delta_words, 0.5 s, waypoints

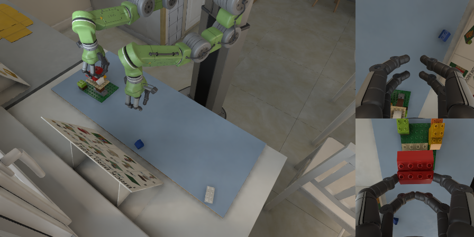R -320 748 780, -1 100 1, 56 -1 83, 56, tips 18 -34 146, 18 38 146, -18 5 139, -18 -5 139. L -124 758 616, 0 100 1, -43 1 -90, 19, tips 18 17 146, 18 -17 147, -18 -17 147, -18 17 147. Base. Camera 919, 5 81 58, 100 -6 0

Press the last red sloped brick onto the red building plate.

R left 1 down 6 away 1 close 14t500537486i500447477m500482489r500518490 L right 0 open 1t500500500i500500499m500499500r500500500 B500500500
